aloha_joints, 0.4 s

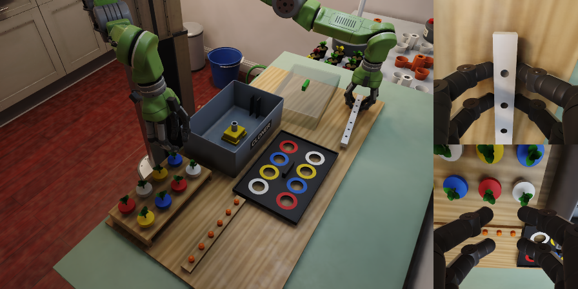R joints 6 -13 94 28 145 122 14, 561 -213 200, 18 11 -98, -49 87 0, 23, tips 18 -19 147, 18 20 147, -18 19 146, -18 -19 146. L joints 30 43 15 25 149 101 -30, 581 485 36, 0 0 -100, 85 52 -1, 16, tips 18 15 147, 18 -17 146, -18 -17 147, -18 15 146. Torso joints 801. Base. Camera 1131 -403 774, -62 34 -71, 51 86 -3
[0.523, 0.753, 0.269, 0.440, 2.597, 1.765, -0.522, 0.13, 0.018, 0.015, 0.147, 0.018, -0.017, 0.146, -0.018, -0.017, 0.147, -0.018, 0.015, 0.146, 0.100, -0.230, 1.644, 0.484, 2.534, 2.132, 0.251, 0.18, 0.018, -0.019, 0.147, 0.018, 0.020, 0.147, -0.018, 0.019, 0.146, -0.018, -0.019, 0.146, 0.801, 0.000, 0.000, 0.000]

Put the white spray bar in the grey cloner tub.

[0.523, 0.707, 0.344, 0.465, 2.564, 1.836, -0.554, 0.00, 0.018, -0.016, 0.127, 0.018, 0.026, 0.118, -0.018, 0.028, 0.116, -0.018, -0.028, 0.116, 0.101, -0.232, 1.645, 0.485, 2.534, 2.132, 0.250, 0.19, 0.018, -0.020, 0.147, 0.018, 0.020, 0.146, -0.018, 0.020, 0.146, -0.018, -0.020, 0.146, 0.801, 0.000, 0.000, 0.000]
